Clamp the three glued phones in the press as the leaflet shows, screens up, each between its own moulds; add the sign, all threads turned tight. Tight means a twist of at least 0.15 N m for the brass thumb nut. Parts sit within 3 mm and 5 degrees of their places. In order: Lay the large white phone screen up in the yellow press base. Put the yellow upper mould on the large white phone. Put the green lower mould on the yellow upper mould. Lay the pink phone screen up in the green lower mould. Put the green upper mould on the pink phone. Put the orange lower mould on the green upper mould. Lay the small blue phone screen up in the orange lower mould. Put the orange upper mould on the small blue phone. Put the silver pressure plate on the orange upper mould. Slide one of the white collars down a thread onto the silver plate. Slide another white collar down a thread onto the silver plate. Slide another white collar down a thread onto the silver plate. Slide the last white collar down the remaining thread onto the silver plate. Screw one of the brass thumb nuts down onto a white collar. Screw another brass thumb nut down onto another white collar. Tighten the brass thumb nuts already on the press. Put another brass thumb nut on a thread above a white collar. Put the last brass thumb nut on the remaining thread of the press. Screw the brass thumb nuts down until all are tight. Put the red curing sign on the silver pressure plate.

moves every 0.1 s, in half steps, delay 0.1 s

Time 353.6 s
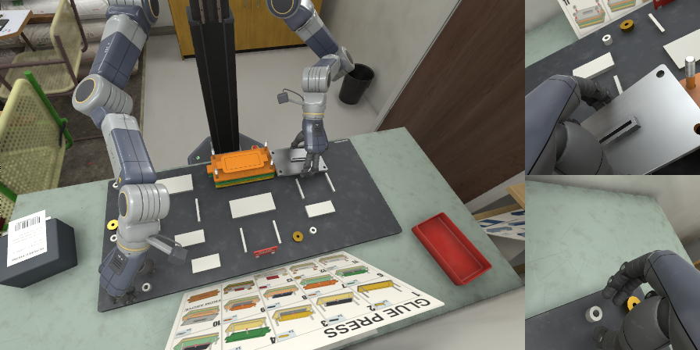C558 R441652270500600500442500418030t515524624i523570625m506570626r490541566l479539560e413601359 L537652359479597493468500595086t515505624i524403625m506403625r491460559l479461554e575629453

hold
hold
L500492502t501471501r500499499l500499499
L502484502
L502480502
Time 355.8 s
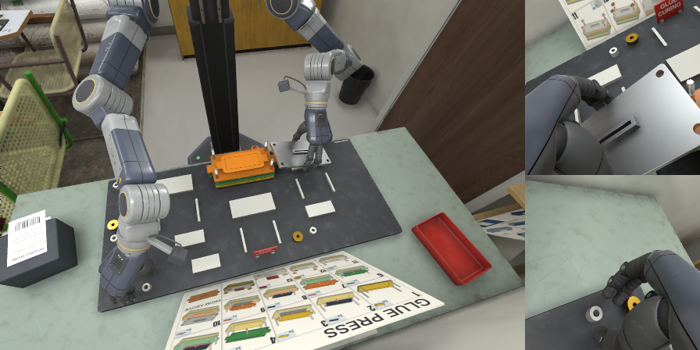C558 R441652270500600500442500418030t515524624i523570625m506570626r490541566l479539560e413601359 L536641359481598493468500595086t515505624i523403625m506403625r490458556l478458551e579625448

L445460500501502490500
L437468497502504488500e495466420
L433474497502504488500e486464417
L431480498503502490500e476470416
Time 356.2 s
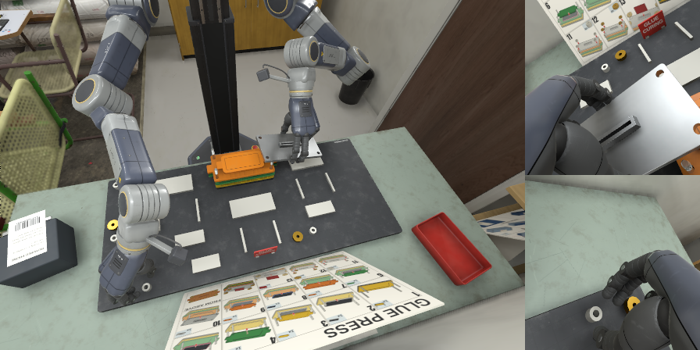C558 R441652270500600500442500418030t515524624i523570625m506570626r490541566l479539560e413601359 L525633358488599495470501596086t515505624i523403625m506403625r490458556l478458551e579618433

L431484498501502490500e469472420
L433488497500504488500
L431492498502504488500
L431498498502504488500
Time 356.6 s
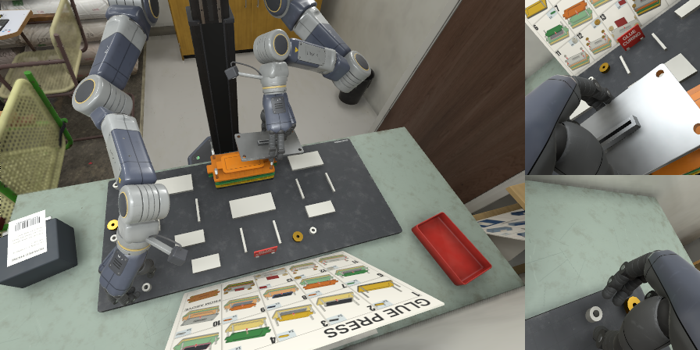C558 R440652270500600500442500418030t515524624i523570625m506570626r490541566l479539560e413601359 L510631357497600496473503596086t515505624i523403625m506403625r490458556l478458551e573611415

L433504497501504490500
L449514499501502492500
L468518500501502492500e472494476
L486512502e488494490
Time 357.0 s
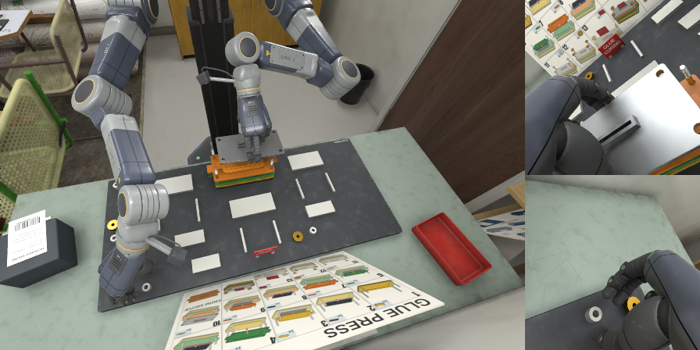C558 R440652270500600500442500418030t515524624i523570625m506570626r490541566l479539560e413601359 L497634356505600498475503597086t515505624i524403625m506403625r490458556l478458551e561609402

hold
hold
hold
hold
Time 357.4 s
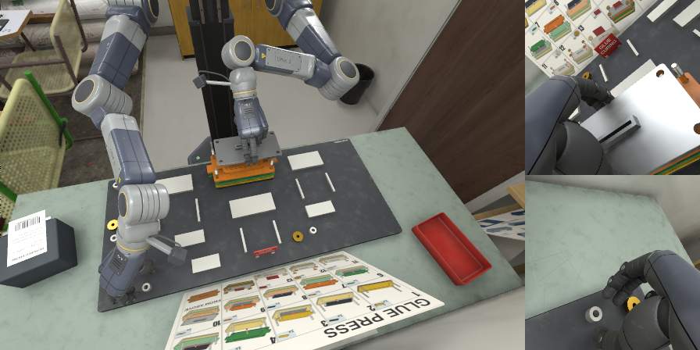C558 R440652270500600500442500418030t515524624i523570625m506570626r490541566l479539560e413601359 L497635356506600498475504597086t515505624i524403625m506403625r490458556l478458551e559608401

hold
L491498493
L482500484
L481502482
L484502488
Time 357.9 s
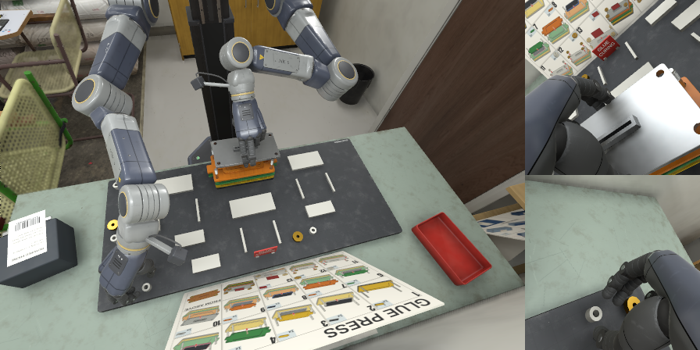C558 R440652270500600500442500418030t515524624i523570625m506570626r490541566l479539560e413601359 L495635354506600498475504597086t515505624i524403625m506403625r490458556l478458551e558608400

L491504495
L498506500
L502508502
L502508502
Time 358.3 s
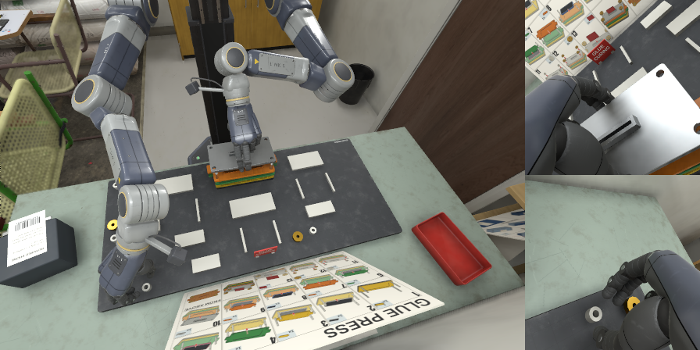C558 R440652270500600500442500418030t515524624i523570625m506570626r490541566l479539560e413601359 L492637352506600498476503597086t515505624i524403625m506403625r490458556l478458551e556608399

hold
hold
L501494504
L503484504
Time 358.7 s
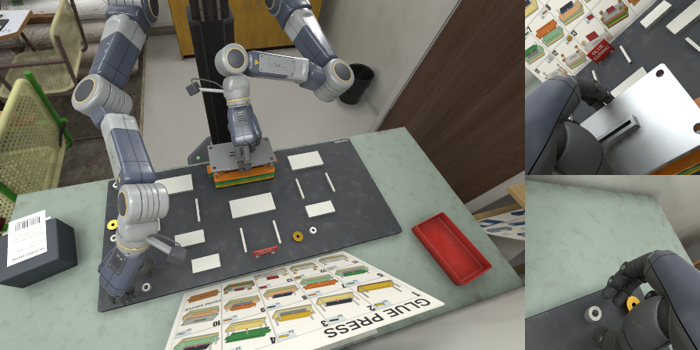C558 R440652270500600500442500418030t515524624i523570625m506570626r490541566l479539560e413601359 L492637352506600498476504597086t515505624i524404625m506403625r490458556l478458551e556609399

L507482509498500500500
L513486518
L517492522e519496509
L517496520
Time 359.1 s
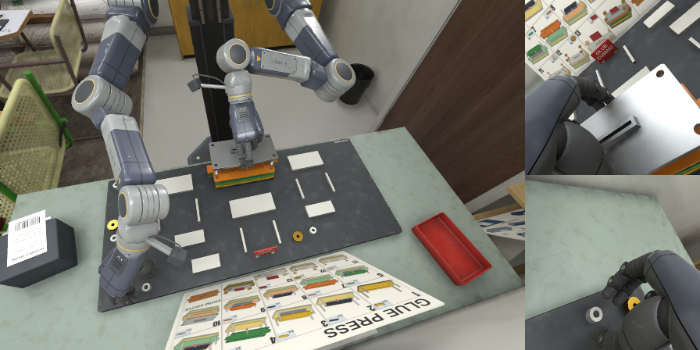C558 R440652269500600500442500418030t515524624i523570625m506570626r490541566l479539560e413601359 L494635353506600498475504597086t515505624i524404625m506403625r490458556l478458551e557608400

L512496512
hold
hold
hold
